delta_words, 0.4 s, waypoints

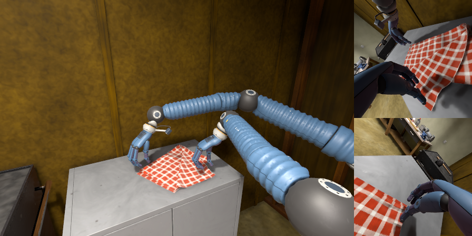R -166 494 773, 2 100 1, -75 2 -66, 36, tips 15 16 145, 23 67 142, 6 67 142, -10 68 138. L 129 493 749, 2 100 1, 99 -2 15, 37, tips 15 -16 145, 23 -67 142, 6 -67 143, -10 -68 137. Camera 1455, 0 33 94, 100 1 0

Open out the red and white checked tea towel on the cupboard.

R left 7 down 32 tipaway 0 open 1t500500500i500500501m500499500r500501500 L right 5 down 32 near 7 ccw 7 tipright 1 open 1t500500500i501500500m500500500
